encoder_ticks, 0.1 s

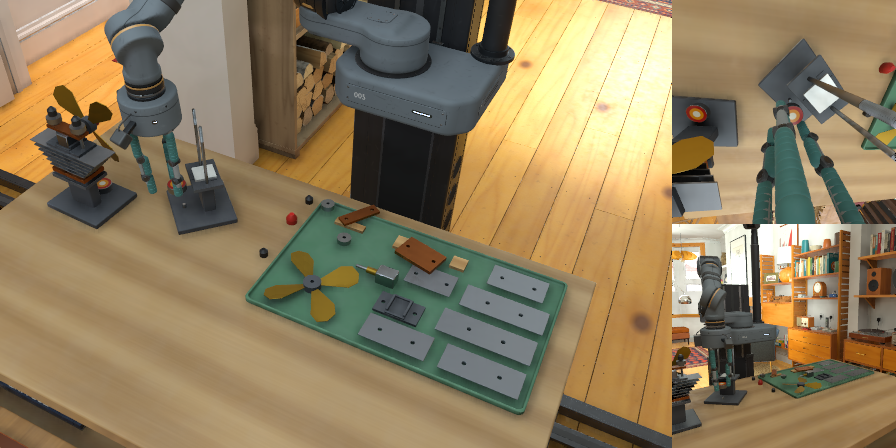R joints 92 -75 47 82 -16 62 99, 466 -272 80, -3 3 -100, -73 68 4, 42. Torso joints 786. Base. Camera 1233 449 899, -67 -32 -67, -45 89 3
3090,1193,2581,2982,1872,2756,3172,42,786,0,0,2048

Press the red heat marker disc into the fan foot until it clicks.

3090,1194,2587,2982,1873,2751,3172,34,786,0,0,2048
